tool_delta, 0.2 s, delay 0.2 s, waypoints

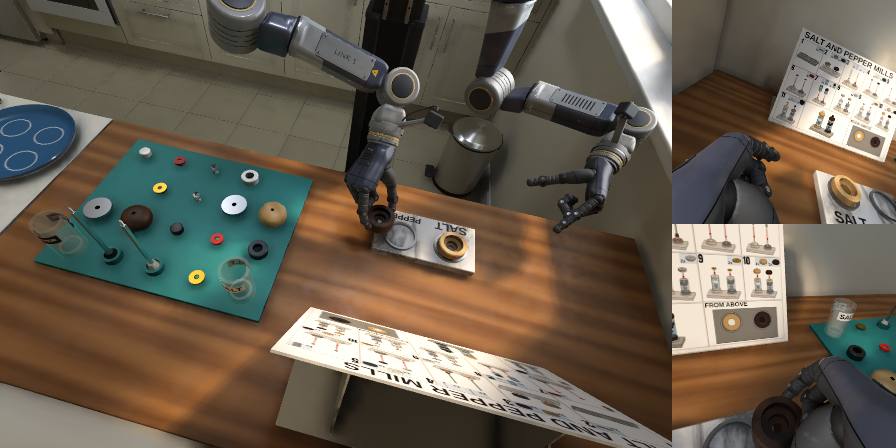R 126 544 407, 31 88 -36, -76 0 -65, 34, tips 15 13 124, 15 80 125, 6 45 63, -10 43 56, -22 42 51. L 458 512 429, -86 50 -10, -11 0 99, 72, tips 15 12 123, 15 -106 124, 6 -44 74, -10 -40 66, -22 -39 59. Base. Camera 1463, 6 82 57, 100 -7 0

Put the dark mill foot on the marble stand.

R517486512501499500485t501515498i501485498m500500500r500499501l501500500 L501500500499498499499t500500500i501500500m500500500r500500500l500500501 B500500500
